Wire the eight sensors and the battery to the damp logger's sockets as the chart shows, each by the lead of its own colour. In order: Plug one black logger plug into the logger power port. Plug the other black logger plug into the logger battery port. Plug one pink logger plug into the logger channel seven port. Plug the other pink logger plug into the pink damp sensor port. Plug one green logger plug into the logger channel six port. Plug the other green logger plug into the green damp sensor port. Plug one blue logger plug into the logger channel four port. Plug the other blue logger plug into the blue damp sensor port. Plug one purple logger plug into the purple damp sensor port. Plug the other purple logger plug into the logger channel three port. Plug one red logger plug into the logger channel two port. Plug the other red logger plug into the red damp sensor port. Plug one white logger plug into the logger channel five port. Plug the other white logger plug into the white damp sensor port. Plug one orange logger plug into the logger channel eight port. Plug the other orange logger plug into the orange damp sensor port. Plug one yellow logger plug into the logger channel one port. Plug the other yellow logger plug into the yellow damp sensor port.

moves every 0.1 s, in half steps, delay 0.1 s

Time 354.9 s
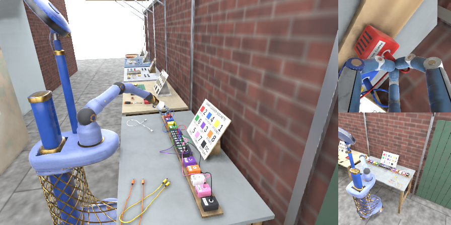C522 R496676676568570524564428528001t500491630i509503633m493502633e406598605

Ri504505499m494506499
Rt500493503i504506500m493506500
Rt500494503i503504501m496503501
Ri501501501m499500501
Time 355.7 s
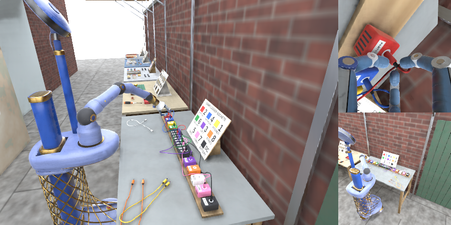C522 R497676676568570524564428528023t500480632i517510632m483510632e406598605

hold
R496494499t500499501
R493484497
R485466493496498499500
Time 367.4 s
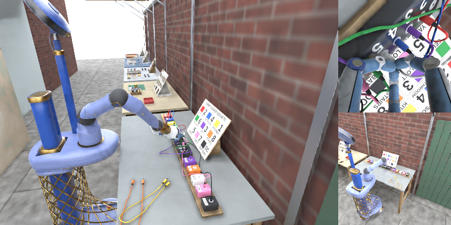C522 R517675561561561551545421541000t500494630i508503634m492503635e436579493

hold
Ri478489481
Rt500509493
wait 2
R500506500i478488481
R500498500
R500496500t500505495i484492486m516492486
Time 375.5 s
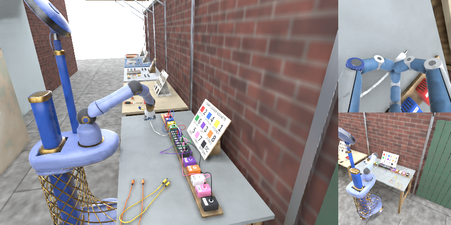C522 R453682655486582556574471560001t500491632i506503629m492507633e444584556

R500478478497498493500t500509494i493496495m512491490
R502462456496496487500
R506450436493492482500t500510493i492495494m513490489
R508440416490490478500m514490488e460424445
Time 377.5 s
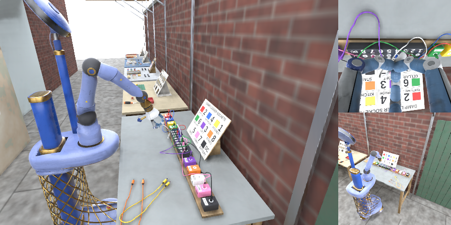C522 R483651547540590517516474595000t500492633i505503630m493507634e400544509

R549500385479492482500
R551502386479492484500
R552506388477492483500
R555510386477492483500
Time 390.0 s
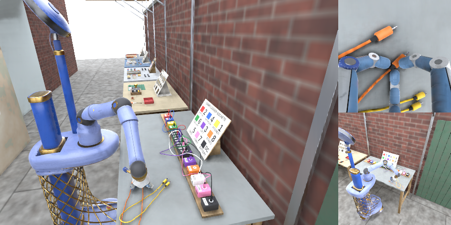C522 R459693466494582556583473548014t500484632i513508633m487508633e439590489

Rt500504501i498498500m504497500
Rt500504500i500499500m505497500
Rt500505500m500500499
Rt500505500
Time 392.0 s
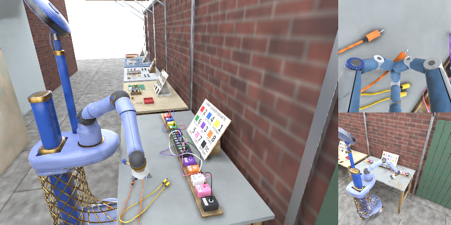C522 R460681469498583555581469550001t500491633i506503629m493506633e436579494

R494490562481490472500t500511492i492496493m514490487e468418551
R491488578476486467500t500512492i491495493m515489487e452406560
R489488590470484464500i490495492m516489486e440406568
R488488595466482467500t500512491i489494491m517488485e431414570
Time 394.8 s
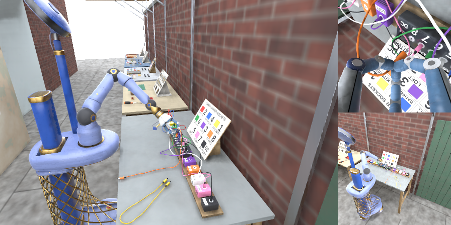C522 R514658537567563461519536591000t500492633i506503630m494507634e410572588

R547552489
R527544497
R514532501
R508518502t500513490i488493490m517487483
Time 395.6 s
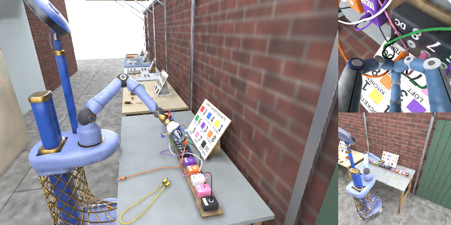C522 R522668536567564461519536592000t500492633i506503630m494507634e420579586

R498504498501500496500
R498508498503500493500
R499510496504500491500
R501510494504500491500
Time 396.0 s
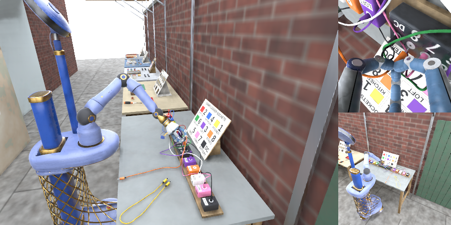C522 R522669536569562462520533592000t500492633i506503630m494507634e421578585

R507508493503500494500
R516506493
R520502492
R520500492
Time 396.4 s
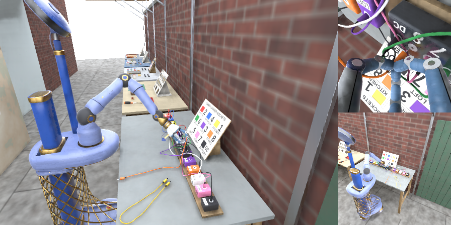C522 R524671534571560463521531593000t500492633i506503630m494507634e424578582

R518500489
R516500493
R504500499
R491498504
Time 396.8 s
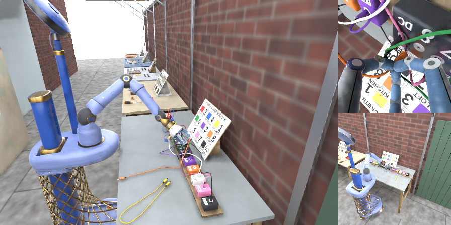C522 R527671533571560463521531593000t500492633i506503630m494507634e427579580

R482496509
R478496508
R480498508
R487500506
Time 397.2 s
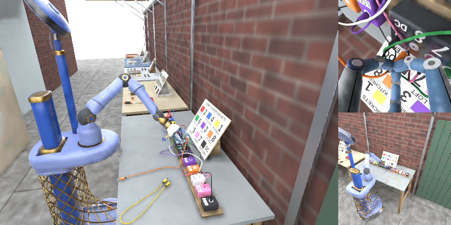C522 R523671535571560464521531593000t500492633i506503630m494507634e424577582

R493498503
R498498502
hold
hold
R500502502500500498500
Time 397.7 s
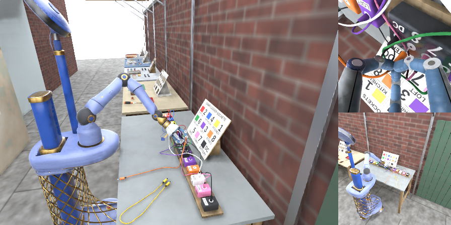C522 R522670535571560463521531593000t500492633i506503630m494507634e423577582

R500506502
R500508502
R500508500
R500510500
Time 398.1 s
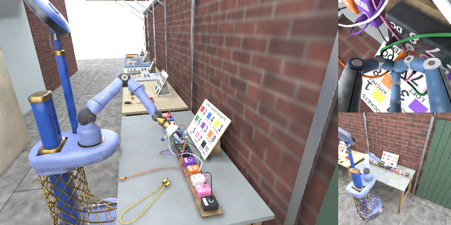C522 R522672536572559464521531593000t500492633i506503630m494507634e424578582

R500510500
R500508500
Rt500512491i489494492m516488485
R500506500t500513490i488493490m517487483
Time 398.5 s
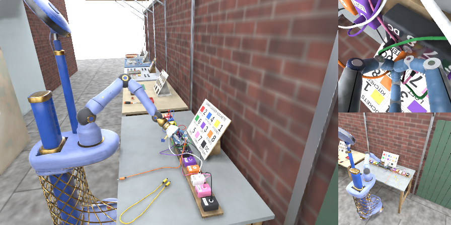C522 R522673535572559463522531593000t500492633i506503630m494506634e424579582

R500506500500500500500t500515489i486493489m519486482
Rm519486481
hold
Ri486492488
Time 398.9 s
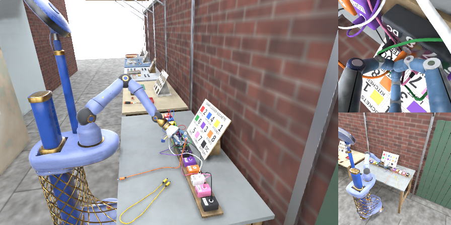C522 R522673535572559463522531593000t500492634i506503630m494506635e424579583

hold
R498504500
R496506499
R498512500
R498516500
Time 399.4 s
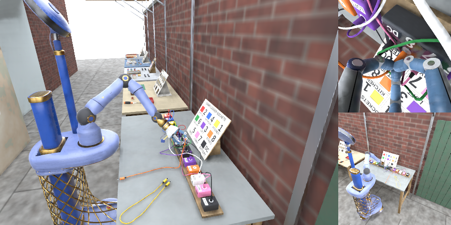C522 R522674535572559463522531593000t500492634i506503630m494506634e425579582

R498520500
R500524498
R500522498t500515488
R498520500
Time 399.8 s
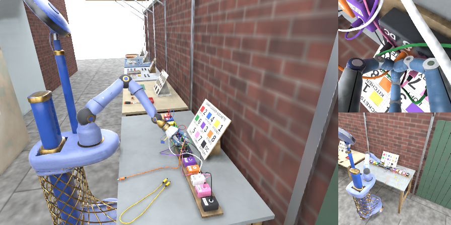C522 R522675535573558463522531593000t500492633i505503630m493506635e425580582

hold
R500520500
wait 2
R500508500
R500498500t500515489
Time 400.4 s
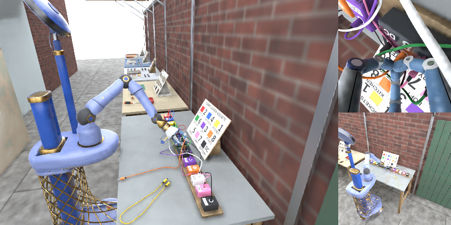C522 R522675536572559464522531593000t500491633i505503630m493506634e425580582

R500496500t500510491i491495492m514490486
R500496500t500501496i500501499m502496494
Rt500494499i507505502m494501498
Rt500493499i507505502m493502498
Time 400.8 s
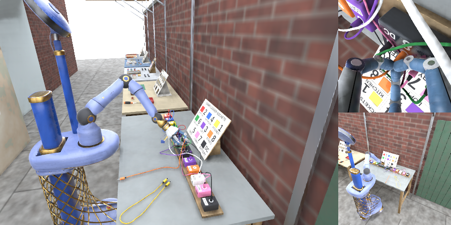C522 R522675536572559464522531593003t500490632i507504630m492506632e425579582

Rm493502500
Rm496501500
Rt500500501m499500501
Rt500498500i503502500m498502500
Rt500495500i505503500m496503500
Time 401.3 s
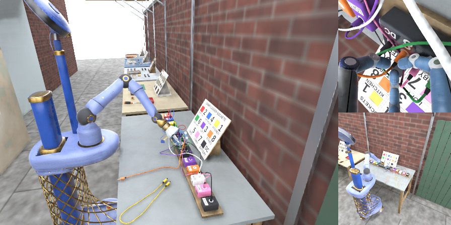C522 R522675536572559464522531593015t500484633i513508632m486508633e425579582

hold
hold
R498498500i503502501
R496494501i504502501
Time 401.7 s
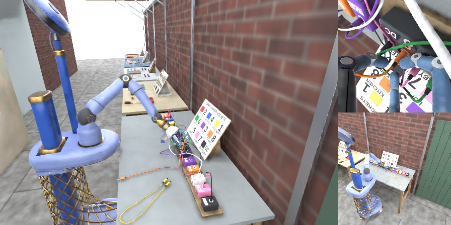C522 R522674536572559464522531593024t500479632i516510631m482510632e425579582

R493486503i504502502
R483470503500500502500i501500501
R473456503498498508500
R458444496495496517500
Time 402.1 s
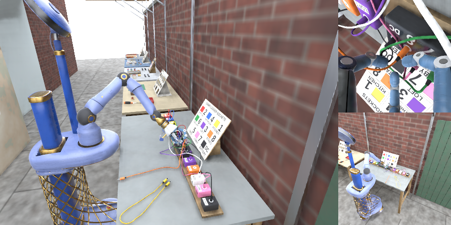C522 R518668536571561464520532593026t500479632i519511633m482510632e420574582

R445438487491494527500
R436438475488492540500
R428444462488490551500
R424456451489488555500e469478500
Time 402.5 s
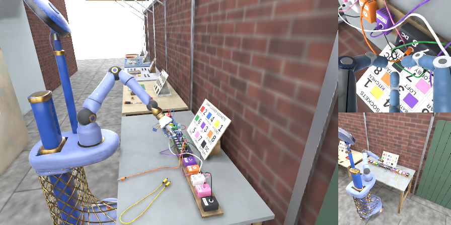C522 R506657532557573463507541591026t500479632i518510633m482510632e410566583

R424464442489486557500e487494506
R420474438493482560500e504500499
R420484432497482560500e520504490
R421496426499482559500e536506481
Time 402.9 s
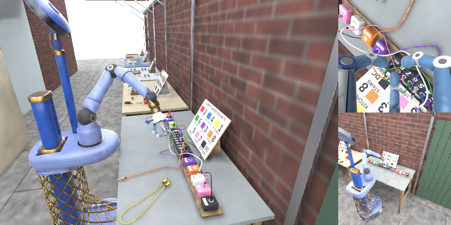C522 R485651518523590464474542587026t500479632i518510633m482510632e407562581

R421506424503480558500e549514477
R421516422507480558500e563528478
R423526422509480557500e573534471
R425540424511478557500e582544465
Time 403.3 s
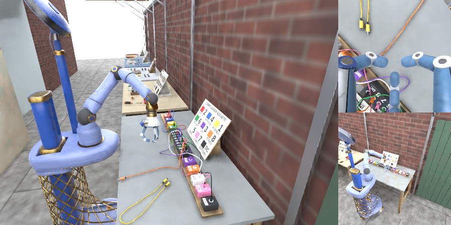C522 R467654502489595469447521582026t500479632i518510633m482510632e419566575

R425550426516478556500e586552455
R430562431518482552500e588566454
R434570438520484547500e581570448
R441576448517486538500
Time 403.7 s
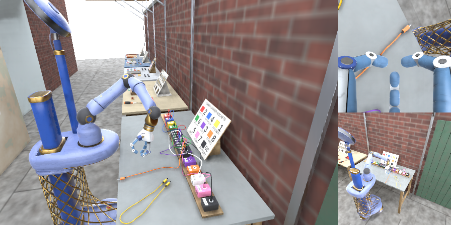C522 R451667487457588478434486574026t500479632i518510633m482510632e438579565

R447574457513490527500
R459564468507494516500
R472552478503496507500
R482534488
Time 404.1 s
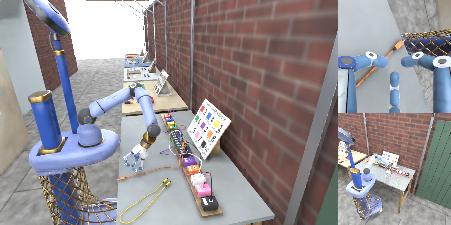C522 R441681480446582481433471568026t500479632i518510633m482510632e446589557

R491520494500500500500
R494510497
hold
hold
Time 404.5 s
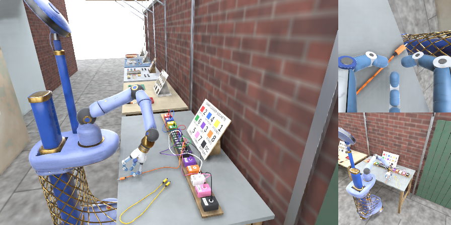C522 R440684479446582481433471568026t500479632i518510633m482510632e447591556

hold
R492504498
R484512497
R474522497
R470528496498502500500
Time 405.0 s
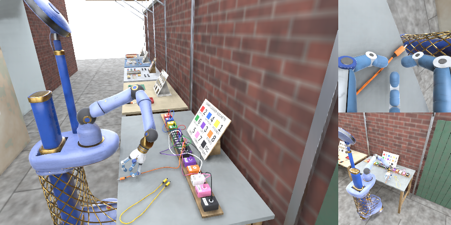C522 R437685479446582481433471568026t500479632i518510633m482510632e448591555

R472530497
R478528496
R486522497500500498500
R494518499
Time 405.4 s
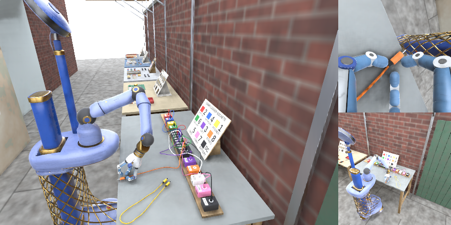C522 R432692478446582481434472569026t500479632i518510633m482510632e449594554

R498512500
R498510502t500502501i497499500m502498501
R498512502t500504501i495497500m503497501
R498512502t500504501
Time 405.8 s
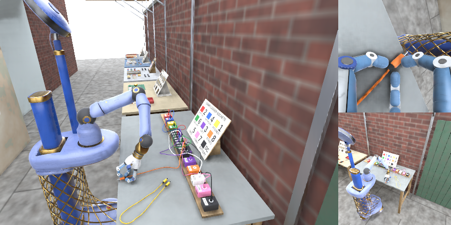C522 R432693478447583481433473569024t500480632i518510633m483511632e449594554

Rt500504501i495497500m503496500
R496512501t500504501i495497500m503496500
Rt500504500i499500500m503496500
Rt500504500m503496500
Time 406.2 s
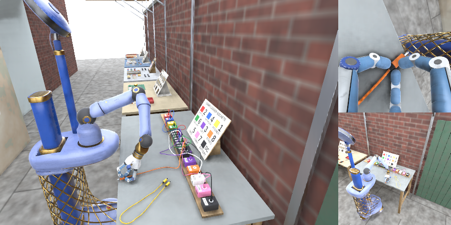C522 R432693478447583481433473569014t500486633i514508633m488509632e449594554

Rt500504500m503496500
Rt500504500m503496500
R498506502t500501499i497498499m501497498
R498500502t500502497i495497497m503496496
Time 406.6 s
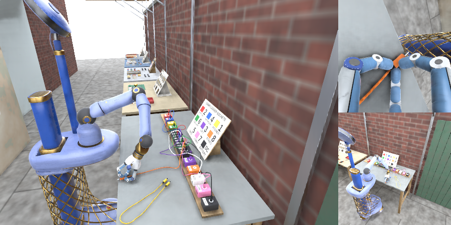C522 R432693478447583481433473569010t500489633i514508632m491507633e449594554

R498490500
R498476500t500503498i497498498m503497497
R498460500t500503499i498499499m504497498
R498452500i497499499m504496497
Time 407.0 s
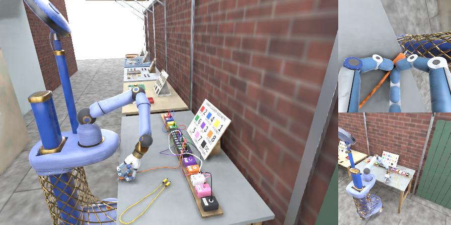C522 R431690478446582482433472569006t500489631i510506630m491506631e448591555

R500456500t500504498i497498498m505496496
R500468500t500505497i496498498m506495495
R500484500i496498498m507495495
Rt500506497i496498498m508494494
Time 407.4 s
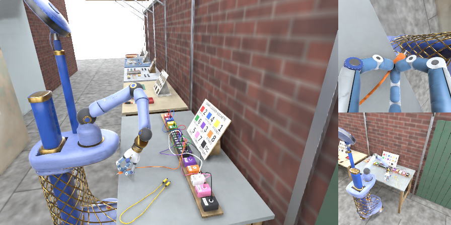C522 R431682478447582481433472569003t500490631i507504628m492506632e446587556

Rt500506497i497498499m509493494
Rt500507496i496498498m509493493
R502498500t500508495i495497497m511492492
R507494507501500494500m511491491
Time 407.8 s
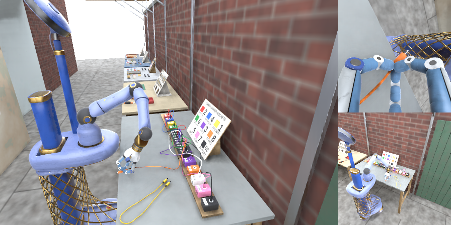C522 R431681478446582482433472569001t500491632i506504628m492506632e446587556

R513486515503500486500t500509494i494496496m512491490
R521476527507502477500
R531466539509502465500
R541454551511502455500t500510493i492496494m513490488
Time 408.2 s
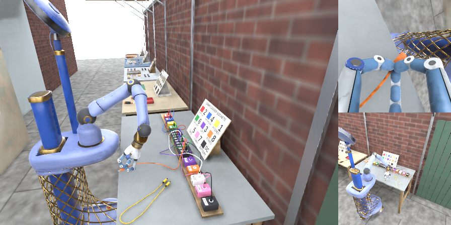C522 R436678482458589485431479569001t500491632i506503629m493507633e438575558

R548448558514502450500
R554446557515504446500t500511492i491495493m515489487
R559448554515504446500t500512491i490494492m516488485
R564450549517504444500t500513491i489494491m517488485
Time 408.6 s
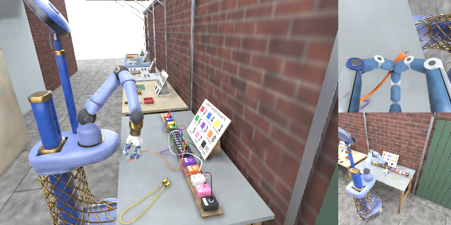C522 R448667495495600494428500569001t500491632i506503629m493507633e417554555

R570454540517504444500i489493491m517487484
R576456531519502445500t500513490
R579458525518502447500
R584460518516502446500
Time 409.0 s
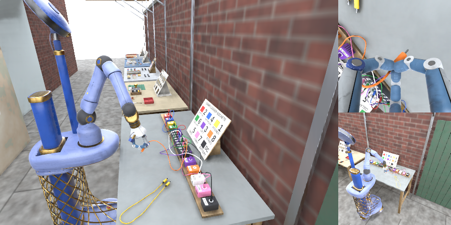C522 R465658504535593507434520572000t500492633i506503629m493507633e401542542

R586464510516502448500e512500470
R594470500515502452500t500514490i488493490m518487483
R602476489512502460500
R605486473510502471500
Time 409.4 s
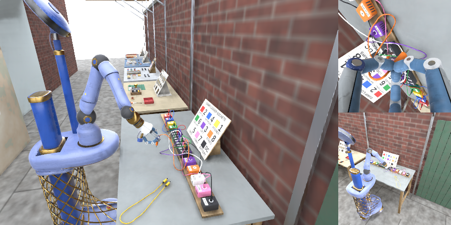C522 R485650506565575515444533576000t500492633i506503629m493507634e409545538

R610496458506500479500
R611512444505500487500t500514489
R608524435
R598536433
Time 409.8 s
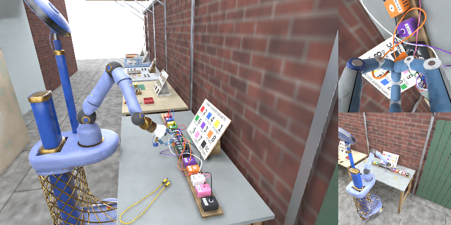C522 R509650496573565518449536578000t500492633i506503630m493507634e429558535

R589548440
R576558456
R561562471e553574478
R543556488
